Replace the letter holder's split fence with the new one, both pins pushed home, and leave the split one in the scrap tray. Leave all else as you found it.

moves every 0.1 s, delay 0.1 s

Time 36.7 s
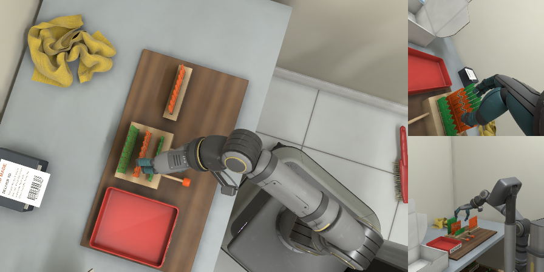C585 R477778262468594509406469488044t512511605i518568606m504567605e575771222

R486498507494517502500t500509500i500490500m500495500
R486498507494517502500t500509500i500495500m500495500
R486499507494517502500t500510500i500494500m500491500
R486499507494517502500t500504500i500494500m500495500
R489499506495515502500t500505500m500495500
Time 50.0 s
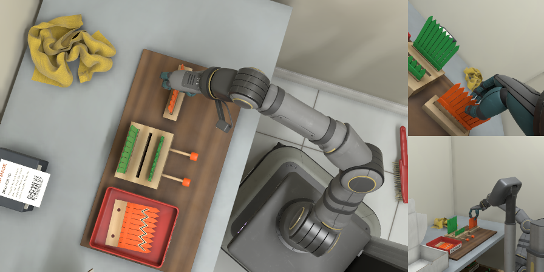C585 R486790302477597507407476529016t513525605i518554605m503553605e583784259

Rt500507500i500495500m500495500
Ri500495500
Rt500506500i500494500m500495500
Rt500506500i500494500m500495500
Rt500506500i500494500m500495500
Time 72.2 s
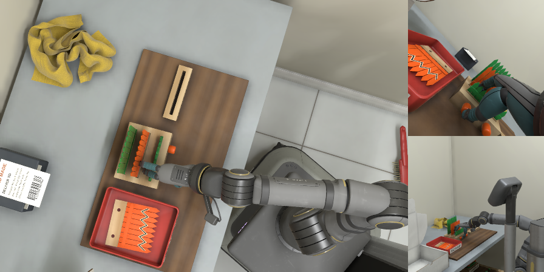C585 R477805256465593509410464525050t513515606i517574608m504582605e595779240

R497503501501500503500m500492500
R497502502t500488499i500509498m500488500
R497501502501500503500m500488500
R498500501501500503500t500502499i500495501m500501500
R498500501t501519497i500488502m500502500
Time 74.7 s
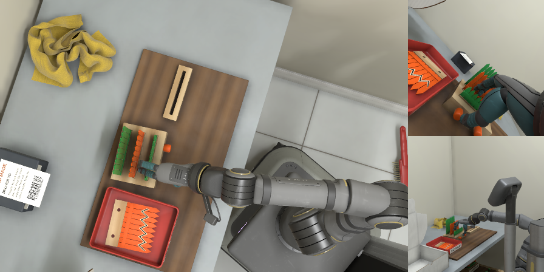C585 R476797256464593510410463524063t513504604i518583606m504576605e594779240

R527463505t499493500i500509496m500506500e510508508
R534459506t500494500i500509496m500506500
R537457507t500491499i500512493m500509500
R531464505t500495500i500508496m500505500
R520478504t500495499i500507495m500506500
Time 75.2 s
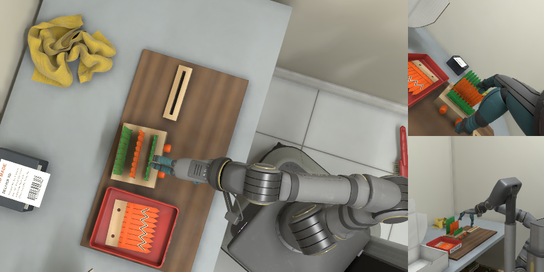C585 R490779259466594509410465525080t513493604i518594602m503586605e599782243

R509490502i500502499m500503500
Ri500499500
Rt500499500i500497502
Ri500496502
Ri500496503
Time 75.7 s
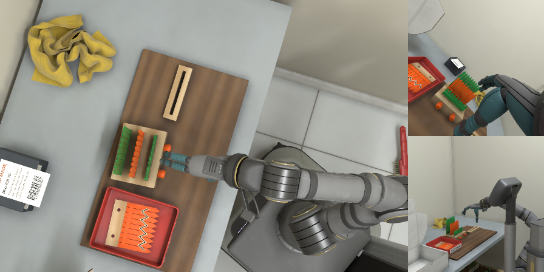C585 R493775259466594509410465525080t513490603i518596601m503589605e599783243

Ri500495503
Ri500495503
hold
hold
R500499501
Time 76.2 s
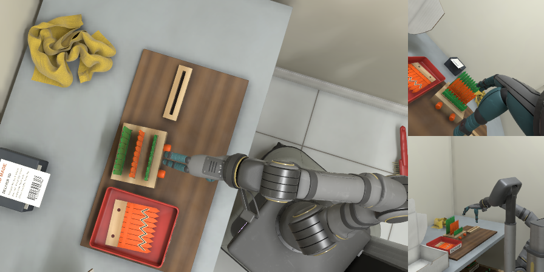C585 R493775259466594509410465525080t513490603i518589604m503589605e599783243

hold
hold
hold
hold
hold
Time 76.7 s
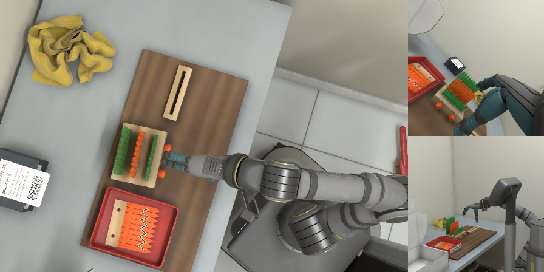C585 R493775259466594509410465525080t513490603i518589604m503589605e599782243

hold
hold
hold
hold
hold
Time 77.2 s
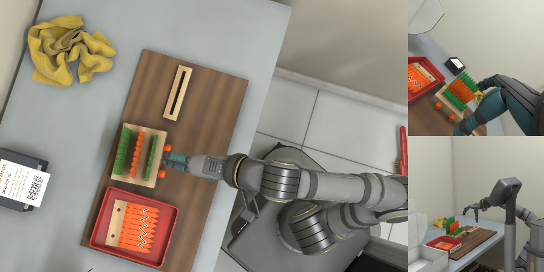C585 R493775259466594509410465525080t513490603i518589604m503589605e599782243

done
